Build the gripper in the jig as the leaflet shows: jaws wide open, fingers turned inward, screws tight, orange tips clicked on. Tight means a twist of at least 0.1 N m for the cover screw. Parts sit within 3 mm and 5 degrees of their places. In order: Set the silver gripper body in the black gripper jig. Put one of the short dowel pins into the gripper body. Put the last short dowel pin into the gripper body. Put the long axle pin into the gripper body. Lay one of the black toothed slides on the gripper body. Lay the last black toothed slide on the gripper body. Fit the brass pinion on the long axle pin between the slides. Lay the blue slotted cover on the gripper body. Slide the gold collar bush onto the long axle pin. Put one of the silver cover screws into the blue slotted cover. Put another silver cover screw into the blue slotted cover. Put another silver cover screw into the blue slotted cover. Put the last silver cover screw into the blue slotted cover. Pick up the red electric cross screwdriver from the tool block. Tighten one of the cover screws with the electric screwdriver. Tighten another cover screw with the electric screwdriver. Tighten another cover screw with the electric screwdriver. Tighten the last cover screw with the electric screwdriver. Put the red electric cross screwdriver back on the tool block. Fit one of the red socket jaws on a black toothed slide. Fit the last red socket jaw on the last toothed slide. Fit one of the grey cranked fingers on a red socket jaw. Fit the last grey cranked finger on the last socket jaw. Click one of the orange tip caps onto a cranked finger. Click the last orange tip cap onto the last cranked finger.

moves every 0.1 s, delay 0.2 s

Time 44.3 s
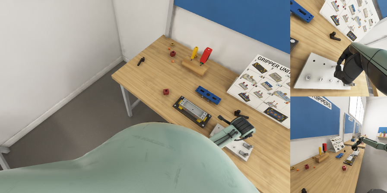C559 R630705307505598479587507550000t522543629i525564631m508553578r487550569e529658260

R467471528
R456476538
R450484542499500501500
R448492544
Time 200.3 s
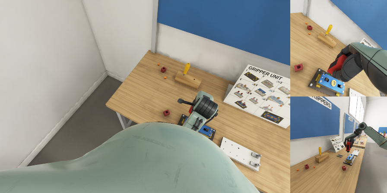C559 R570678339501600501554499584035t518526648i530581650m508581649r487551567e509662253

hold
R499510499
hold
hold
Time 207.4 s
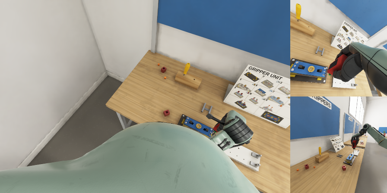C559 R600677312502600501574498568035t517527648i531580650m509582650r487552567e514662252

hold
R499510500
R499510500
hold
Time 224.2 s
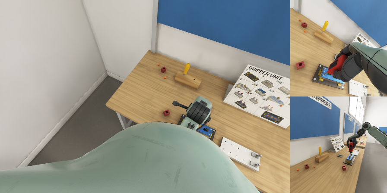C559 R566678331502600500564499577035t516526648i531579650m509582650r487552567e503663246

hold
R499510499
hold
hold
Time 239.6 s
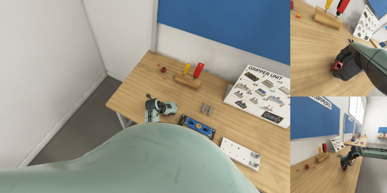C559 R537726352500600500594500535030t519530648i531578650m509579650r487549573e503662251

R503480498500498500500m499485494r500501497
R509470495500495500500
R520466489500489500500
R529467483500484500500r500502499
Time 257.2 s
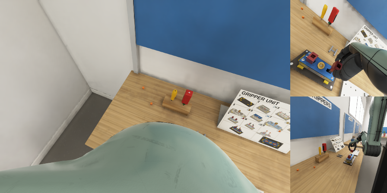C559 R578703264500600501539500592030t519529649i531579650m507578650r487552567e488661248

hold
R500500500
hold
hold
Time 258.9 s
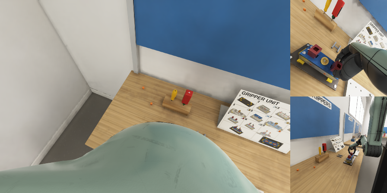C559 R578711264502600499537500593030t519530648i531579650m508579650r487552567e486661248

Rt500506499i500497499m500497499
Rt500499500i500501500m499500500
Rm500501500
Ri500501500
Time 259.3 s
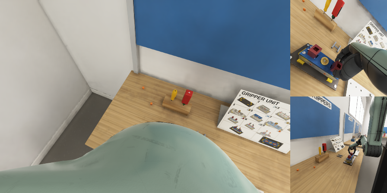C559 R578711264502600499537500593032t519529649i531580650m508579651r487552567e486661248

Rt500500499i500501500m500501500
Rt500498500i500503500m500503500
Rt500494500i500507500m500509499r500498504
Rt500493500i500507500m500509499r500497507
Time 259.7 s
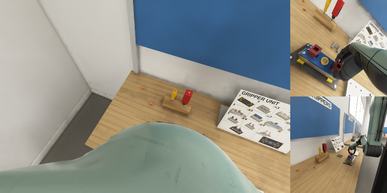C559 R578711264502600499537500593035t519527648i531582650m508581651r487552567e486661248

Rt501496500i500505500m500506499r500497509
Rt501500500r500499507
Rr500500505
Rr500500503
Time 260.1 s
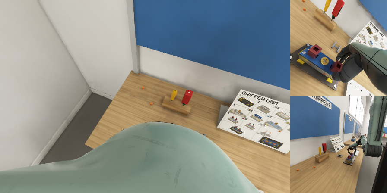C559 R578711264502600499537500593049t519521648i531589650m508590650r487548575e486661248

Rm500499500
hold
hold
R500496500t500503500i500496500m500498500
R500490500t500505500i500495500m500496500
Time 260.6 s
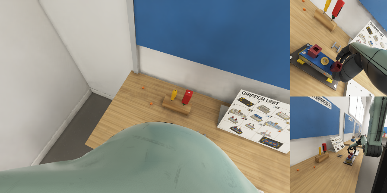C559 R578711264502600499537500593048t520522648i531589650m508590649r487548579e486661248

R501485499500502500500i500495500m500496500
R504483497500506500500t500504500i500496500m500496500
R511488493500515500500t500501500i500499500m500500501
R518493489500524501500t500508499i499496499m500497499r500500499
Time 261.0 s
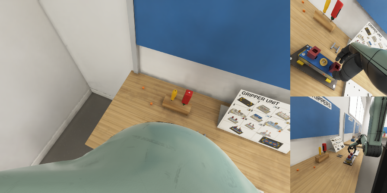C559 R578706264502600499540500592039t520527648i531584650m508586649r487548579e486661248

R522496486500530500500t500501500i500499500m500498500r500500501
R524498485500532500500t500504499i500497499m500497499r499500500
R524499485500533500500t501510498i500495499m500494499r500500497
R524498485500533499500t500498500i500501500m500500501r500500501
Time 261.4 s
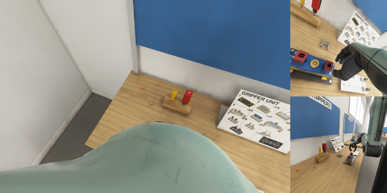C559 R586703259501600499571500570032t520531648i531581650m508583649r487548579e485661248

R524498486499533499500m500502501r500500501
R524499486499532499500t499493502i500504501r500500502
R523500486500531499500
R522500486500531499500
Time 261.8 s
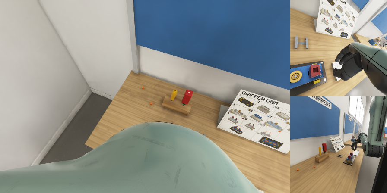C559 R597703252499600499596501527032t520531648i531581649m508582650r486548579e486661247

R523500486499531499500
R524500486499531499500
R524501486499532500500
R524501485499533500500
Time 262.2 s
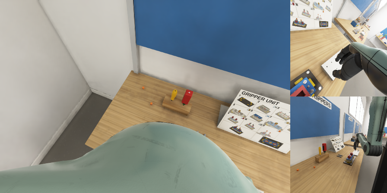C559 R608703245499600500597500474034t519529649i531582650m508583650r487548580e494662245

R525501485499533500500
R525501485499533500500
R525501485499533500500
R524501485499533500500
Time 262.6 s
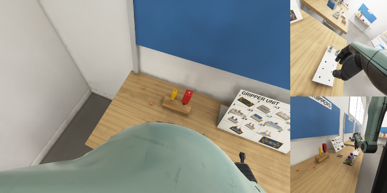C559 R618703239499600500576501435034t520529649i531582650m508583650r487548580e511662246

R524502485499533500500
R525502485500534500500
R524502485500533500500
R524503485499532500500
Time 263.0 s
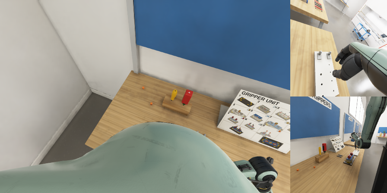C559 R628704232500600500535500406034t520529649i531582650m508583650r487548580e532658249

R522504486499530500500
R519504488500526500500
R516504490500523500500
R513504492500518500500
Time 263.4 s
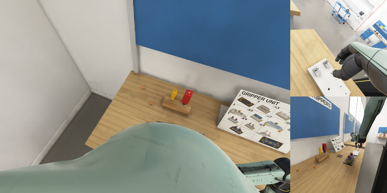C559 R638706226500600500487500401034t520529649i531582650m508583650r487548580e554648249

R510505494500514500500
R506505496500509500500
R503503498500504500500
R501502499
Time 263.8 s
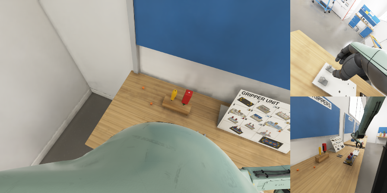C559 R644708222500600500462500408034t520529649i531582650m508583650r487548580e567639248

hold
hold
hold
hold
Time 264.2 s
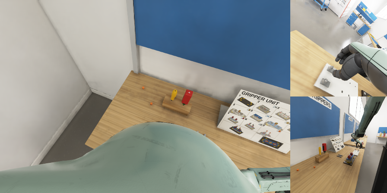C559 R644709222500600500460500408034t520529649i531582650m508583650r487548580e568639248

R502506500t500504500i500498500m500498500
R504512499t500507500i500495500m500495500
R504516498t500507500m500495500
R503518499t500506500i500495500m500495500
R502516499t500505500i500495500m500495500
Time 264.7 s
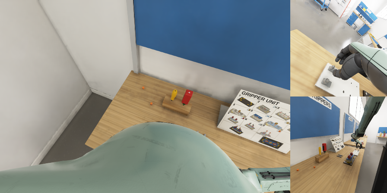C559 R646713221500600500460500408026t520534649i531579650m508580650r487548580e571636248

R502512500t500505500i500495500m500495500
R500508500t500505500i500495500m500495500
R500504500t500505500i500495500m500495500
Rt500505500i500495500m500495500
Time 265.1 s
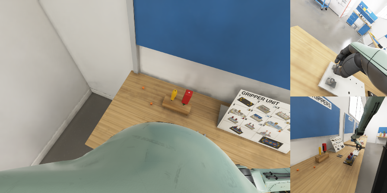C559 R646720221499600500460500408014t520541649i531573650m508573650r487548580e574633248

R500501500500501500500t500501500i500495500m500495500
Rt500503499i500499500m500499499
Rt500509497i499498499m500497498r500500499
Rt501515495i499496498m500495497r500500496
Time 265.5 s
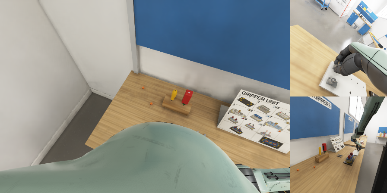C559 R646720221500600500459500409007t520543650i531568650m508569651r487548580e575632248

Rt501517494i499493497m500492496
Rr500500496
Rr500500497
R500499500t501510497i499496499m499494498r500500497
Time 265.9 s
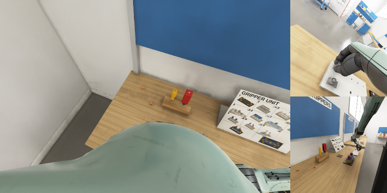C559 R646721221500600500459500409004t520546648i531568650m508569650r487548576e575632248

R500497500r500501497
R500496500r500501497
R500495500i498495498r500501497
R500493500
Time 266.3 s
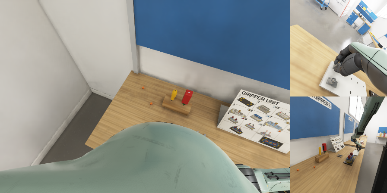C559 R646720221500600500459500409004t520546648i531569650m508569650r487549572e574633248

R499486501500499500500m500495498r500501497
R499479501500497500500t500511497i499494498
R497478504500491500500t501512496i499493498m500494497r500501498
R495480506500486500500t501514496m500493497r500501499
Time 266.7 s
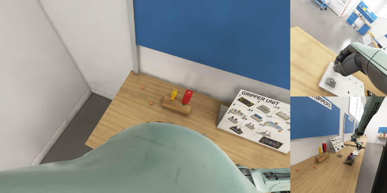C559 R646715221500600500460500408004t520546649i531569650m508569650r487550568e570636248

R494482508500484500500t501515495i498492497
R493484510500480500500
R491486511499476500500t501514495
R489488512499473500500
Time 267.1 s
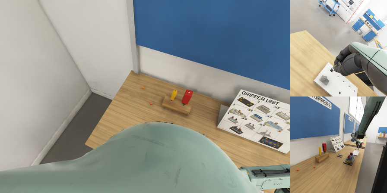C559 R644706224500600500481500402004t520546649i531568650m508569650r486551567e558646250

R487489514500470500500
R484490516500468500500
R482491516500467500500
R481492516500467500500
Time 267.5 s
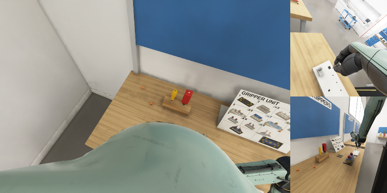C559 R639701230500600500525500403004t520546649i531568650m508569650r486551567e540655250

R480494515500467500500
R478495515501467500500
R476495515501467500500
R475496516500466500500
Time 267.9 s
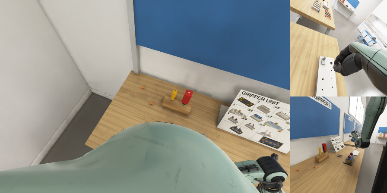C559 R631698237500600499569500428004t520546649i531568650m508569650r486551567e521661247

R474497516500466500500
R472497516501467500500
R471498516501467500500
R469499516501467501500
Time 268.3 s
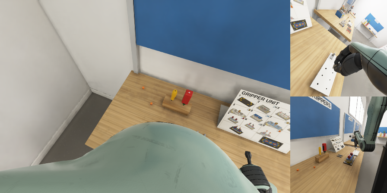C559 R619696245500600499596499472004t520546649i531568650m508569650r486551567e504663245

R467499516501467501500
R466499516501467501500
R465500516501467501500
R464501516501467501500
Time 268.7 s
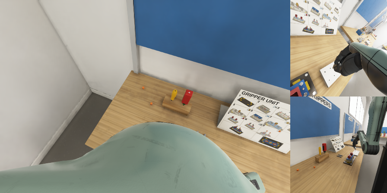C559 R603694253501600499596499529004t520546649i531568650m508569650r486551567e493662246

R461502516501466501500
R461502516501467502500
R462502515501469502500
R466504513501473502500
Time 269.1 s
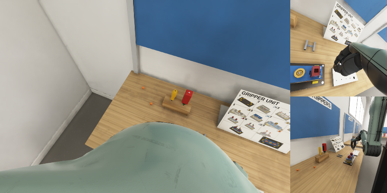C559 R588695259502600499573499568004t520546649i531568650m508569650r486551567e487661248

R474504509501480502500
R483505506501487502500
R491507503500493502500
R496507501
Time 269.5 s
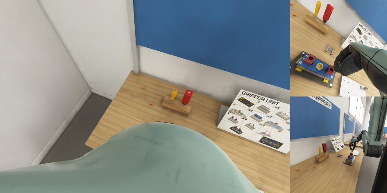C559 R575696264502600500544499590004t520546649i531568650m508569650r486551567e484661249

R499504500
hold
hold
hold
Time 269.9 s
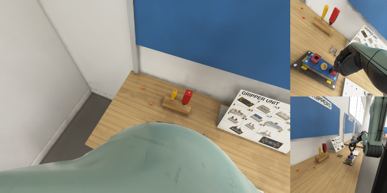C559 R574698265500600500541500591004t520546649i531568650m508569650r486551567e483661249

hold
R499500500502499498500
R499501499503498496500
R499502499502498497500
R499503500
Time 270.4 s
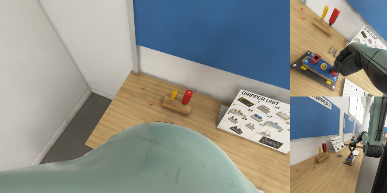C559 R573698264503600502539497592004t520546649i531568650m508569650r486551567e482660249

R500505500
R500506500500501500500
R500506500
R499505500500501500500
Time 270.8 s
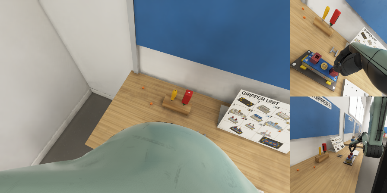C559 R573700264504600503539496592004t520546649i531568650m508569650r486551567e481660250

R499504500
hold
R500501500
Rt500513495m500492496
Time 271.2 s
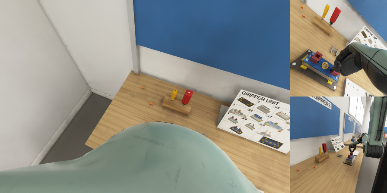C559 R573702264504600503540496592004t520546649i531568650m508569650r486551567e481660250

hold
hold
Rt500507498i499496499m500496498
Rt500501500i500501500m500500501
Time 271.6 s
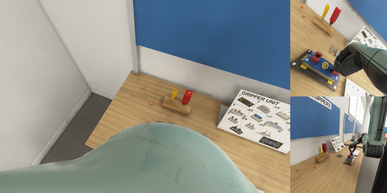C559 R573702264504600503540496592004t520545648i531568650m508569650r486551567e481660250

Rt500499500m500501500
Ri500501500m500501500
Ri500501500m500501500
Rt500499500m500502500
Rt500495500i500505500m500505500r500500501
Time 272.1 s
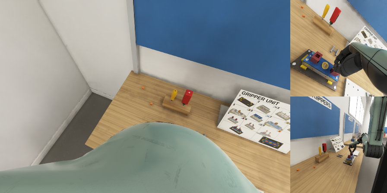C559 R573702264504600503540496592008t520544649i531571650m508571650r486551567e480660250

Rt500491500i499508500m500508500r500498506
Rt500493500r500497508
Ri500502500m500502500r500497508
Rr500499506
Rr500500504
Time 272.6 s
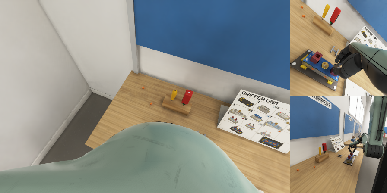C559 R573702264504600503540496592024t520536649i530578650m508578650r487549574e480660250

Ri500499500m500499500
Rr500500502
Rr500500501
hold
hold
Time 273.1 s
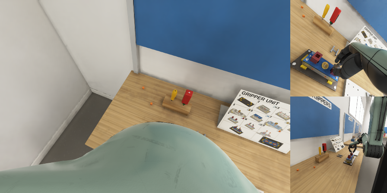C559 R573702264504600503540496592022t520535649i531577650m508577650r487548580e480660250

R500495500t500497500i500504500m500503500
R500490500t500494500i500506500m500506500
R500485500
R503483499
R518484493
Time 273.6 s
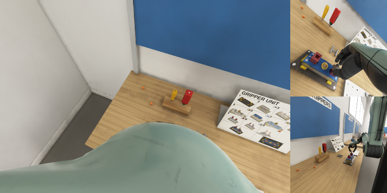C559 R573699264504600503540496592031t520531649i531581650m508581650r487548580e481660250

R535488486
R549494481499500501500
R558498477
R561501475499501501500
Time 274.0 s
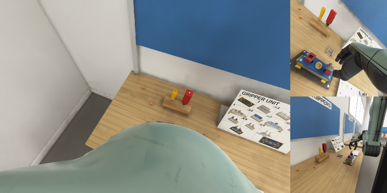C559 R584693260504600503540496592034t520530649i531582650m508583650r487548580e498662246

R561503475499501501500
R560505475499500501500
R559506476
R555508478
